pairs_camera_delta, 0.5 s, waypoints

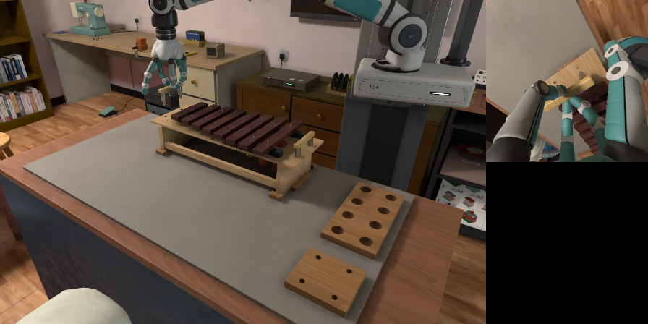R -234 -251 1147, 0 87 50, 82 28 -49, 10, tips 0 -15 146, 90 -29 145, 7 10 146, -6 10 145, -89 -29 145. Base. Camera 571, 0 -87 -50

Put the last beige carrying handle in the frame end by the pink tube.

position x=-1 y=-4 z=-1 grip=-1 thumb thumb_x=+0 thumb_y=+27 thumb_z=-19 index index_x=+0 index_y=+0 index_z=+0 middle middle_x=-7 middle_y=-23 middle_z=-16 ring ring_x=+7 ring_y=-22 ring_z=-15 little little_x=+0 little_y=+0 little_z=+0 | base forward=+0 left=+0 turn_left=+0.0
